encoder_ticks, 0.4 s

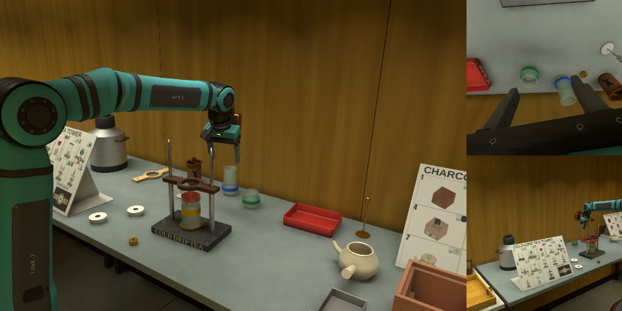R joints 17 3 96 6 66 -20, 724 -179 217, 28 1 -96, -3 100 1, 80. Base. Camera -334 -632 610, 88 35 -32, 37 -93 1
2240,2081,3137,2117,2796,1817,80,0,0,2048

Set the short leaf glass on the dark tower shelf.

2224,2108,3161,2045,2654,2054,80,0,0,2048
